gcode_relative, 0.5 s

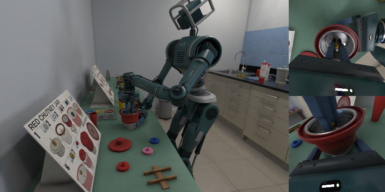R 467 158 31, 64 72 -27, 74 -67 -1, 94. L 471 161 94, 1 0 -100, -95 -32 -1, 18. Base. Camera 557 1110 463, -18 -95 -27, -98 18 0

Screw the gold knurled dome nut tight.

T1 G91 G1 X0.0 Y0.0 Z0.0 A0.0 B0.0 C0.0 S79.7
T2 G91 G1 X-0.4 Y-0.3 Z-0.3 A0.2 B0.1 C-49.2 S7.2
